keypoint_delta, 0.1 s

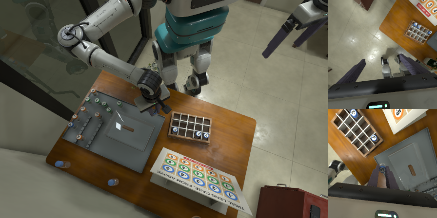R -38 721 274, 1 100 0, -86 1 -51, 22. L 424 472 422, 0 100 0, -93 0 -38, 128. Base. Camera 852, 1 93 37, 100 -1 0

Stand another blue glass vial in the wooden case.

R547500478490500493512500503 L500500500500500500500500500 B500500500
